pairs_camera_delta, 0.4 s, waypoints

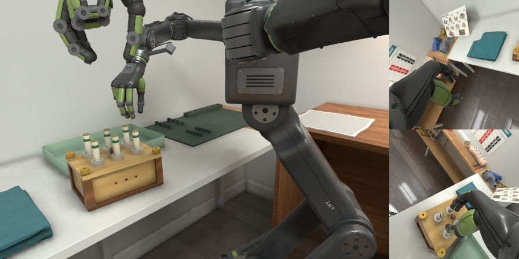R -172 -53 825, 5 95 31, -35 30 -89, 41, tips 15 19 125, 24 75 125, 6 75 125, -10 40 66, -22 39 59. L -110 -100 364, 2 95 31, 99 -6 11, 34, tips 15 -22 125, 24 -71 125, 6 -71 125, -10 -40 66, -21 -39 59. Base. Camera 1192, -3 -95 -31

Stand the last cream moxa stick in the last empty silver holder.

R: position x=+0 y=-41 z=+91 rotation rx=+0.8 ry=+11.9 rz=+3.9 grip=+29 thumb thumb_x=+0 thumb_y=-15 thumb_z=+0 index index_x=-1 index_y=+14 index_z=+0 middle middle_x=+1 middle_y=+15 middle_z=+0 ring ring_x=+0 ring_y=+0 ring_z=+0 little little_x=+0 little_y=+0 little_z=+0 | L: position x=+0 y=-1 z=+2 rotation rx=-0.1 ry=+0.0 rz=+0.0 grip=-1 thumb thumb_x=+1 thumb_y=+0 thumb_z=+0 index index_x=+0 index_y=+0 index_z=+0 middle middle_x=+0 middle_y=+0 middle_z=+0 ring ring_x=+0 ring_y=+0 ring_z=+0 little little_x=+0 little_y=+0 little_z=+0 | base forward=+0 left=+0 turn_left=+0.0
